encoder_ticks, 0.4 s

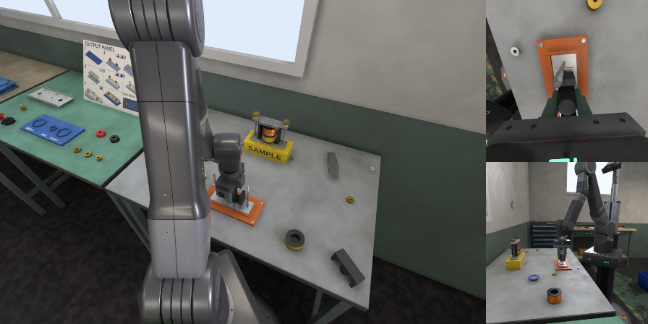R joints 27 38 116 0 27 115, 332 -212 850, -1 0 -100, 62 -79 -1, 30. Torso joints 466. Base. Head -27 47. Camera -97 -37 1508, 61 -31 -73, -45 -89 0
2354,2476,3365,2045,2356,3358,30,466,0,0,2048,1742,2579

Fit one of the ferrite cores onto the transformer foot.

2340,2490,3377,1997,2332,3411,0,467,0,0,2048,1744,2579
